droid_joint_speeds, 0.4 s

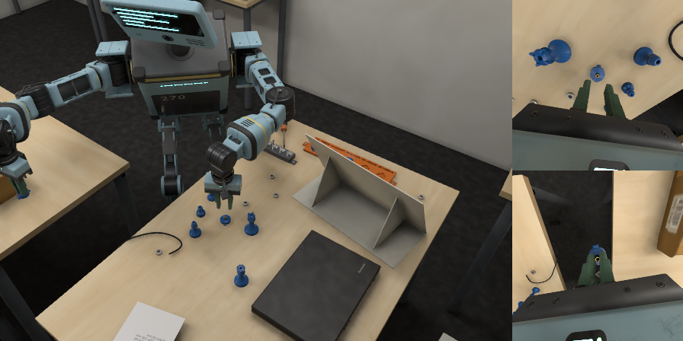R joints 135 45 -76 49 -100 111 39, 623 -485 966, 0 -1 -100, -59 -81 1, 9. L joints 128 16 -95 66 -85 88 36, 633 95 820, 0 -1 -100, -24 -97 1, 26. Torso joints 284. Base. Camera 1610 47 1898, -72 11 -69, 15 99 0

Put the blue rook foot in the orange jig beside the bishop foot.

[0.00, 0.00, 0.00, 0.00, 0.00, 0.00, 0.00, 1.00, -0.09, 0.00, -0.04, 0.00, -0.05, -0.09, 0.18, 0.76, 0.000, 0.000, 0.000, 0.000]
